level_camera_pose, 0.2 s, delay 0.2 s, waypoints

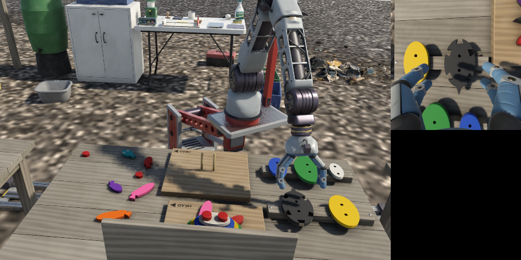R 336 643 816, 6 93 -36, -100 8 5, 103, tips 18 -60 147, 18 59 146, -18 59 146, -18 -59 146. Camera 752, 1 49 87, 100 -2 0
R584661454506593464400508505103t500500500i500500500m500500500r500500500

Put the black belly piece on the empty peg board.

R583664453506593465401509507103
